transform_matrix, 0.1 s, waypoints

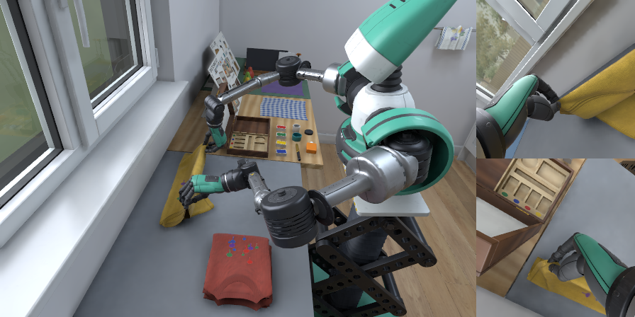R 579 -277 85, 62 -20 -76, -78 -4 -63, 0, tips 14 36 124, 21 48 125, 8 50 126, -12 47 122, -28 49 109. L 566 99 109, 50 14 -85, -86 -3 -51, 0, tips 15 -44 121, 16 -58 126, 5 -57 126, -12 -50 122, -28 -52 109. Base. Camera 356 834 783, 7 -83 -56, -99 -11 4
right matrix: -0.096 -0.777 0.622 0.579 -0.979 -0.039 -0.200 -0.277 0.180 -0.628 -0.757 0.085; gripper: 0.000; thumb: 0.014 0.036 0.124; index: 0.021 0.048 0.125; middle: 0.008 0.050 0.126; ring: -0.012 0.047 0.122; little: -0.028 0.049 0.109
left matrix: 0.092 -0.861 0.501 0.566 -0.990 -0.026 0.138 0.099 -0.105 -0.508 -0.855 0.109; gripper: 0.000; thumb: 0.015 -0.044 0.121; index: 0.016 -0.058 0.126; middle: 0.005 -0.057 0.126; ring: -0.012 -0.050 0.122; little: -0.028 -0.052 0.109
base: 0.000 0.000 0.000

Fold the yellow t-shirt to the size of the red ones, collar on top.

right matrix: -0.095 -0.774 0.627 0.576 -0.980 -0.036 -0.194 -0.278 0.173 -0.633 -0.755 0.085; thumb: 0.019 0.069 0.108; index: 0.019 0.030 0.115; middle: 0.005 0.039 0.120
left matrix: 0.087 -0.859 0.504 0.562 -0.991 -0.023 0.132 0.099 -0.102 -0.511 -0.854 0.108; thumb: 0.019 -0.070 0.108; index: 0.020 -0.037 0.117; middle: 0.004 -0.046 0.121; ring: -0.012 -0.051 0.122; little: -0.028 -0.053 0.109
